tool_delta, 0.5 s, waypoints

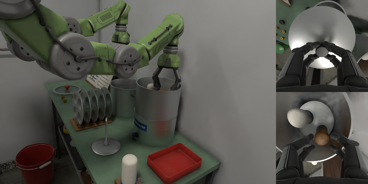R 138 264 764, 0 100 -1, 98 0 -21, 42, tips 18 -29 146, 18 29 147, -18 29 147, -18 -29 147. L -86 207 1013, 0 100 0, 89 0 -45, 6, tips 20 10 145, 18 -12 145, -18 -12 145, -18 13 145. Base. Camera 1319, 2 36 93, 100 -6 0

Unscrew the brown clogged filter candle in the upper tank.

R501499518500500500501t500500500i500500499m500500499r500500499 L500499499500500500494t496477487i503536477m503536476r503463476 B500500500
